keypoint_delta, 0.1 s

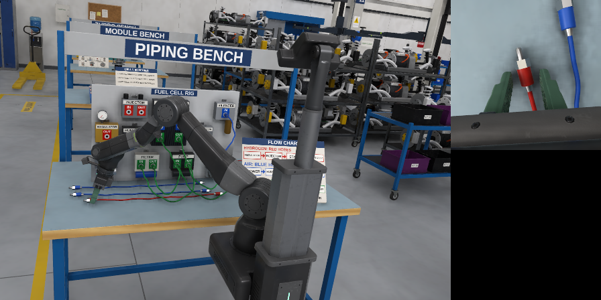R -478 736 1509, -32 94 -6, -18 0 98, 33. Base. Camera 753, 3 30 95, 99 -11 0

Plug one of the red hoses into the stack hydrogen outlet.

R500501500 B500500500
